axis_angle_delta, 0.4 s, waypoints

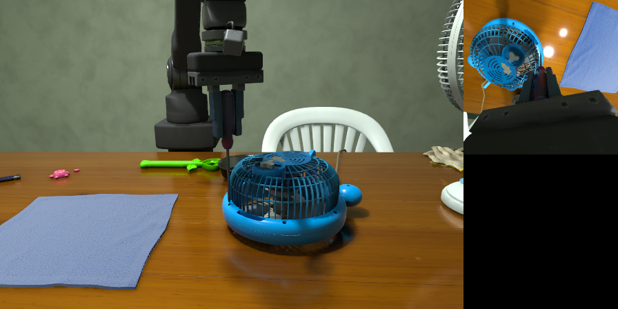R 668 213 189, 0 0 -100, 47 -88 0, 23. Camera 1200 269 297, -96 -9 -27, -9 100 -2

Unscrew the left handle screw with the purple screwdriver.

position: -0.2 0.0 -0.8; rotation: 0.05 -0.02 1.00 0.8; gripper: 1.3
